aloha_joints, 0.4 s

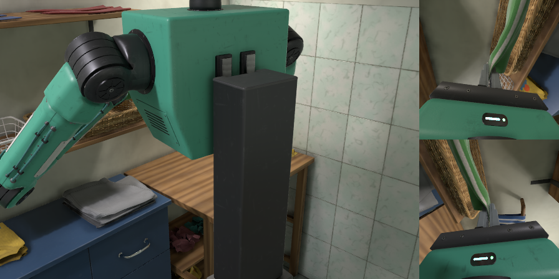R joints 30 29 -46 126 -9 -70 -40, 612 -99 521, 94 18 -29, 29 4 96, 4. L joints 34 28 -56 130 -23 -95 -26, 571 138 520, 94 17 -30, -29 -6 -95, 4. Torso joints 940. Base. Camera -704 550 894, 74 -55 -38, -60 -80 0
[0.591, 0.495, -0.985, 2.269, -0.408, -1.661, -0.455, 0.03, 0.525, 0.501, -0.811, 2.198, -0.151, -1.216, -0.694, 0.04, 0.940, 0.000, 0.000, 0.000]

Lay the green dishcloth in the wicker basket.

[0.652, 0.483, -0.899, 2.188, -0.240, -1.632, -0.505, 0.03, 0.636, 0.453, -0.797, 2.086, -0.011, -1.258, -0.751, 0.05, 0.940, 0.000, 0.000, 0.000]
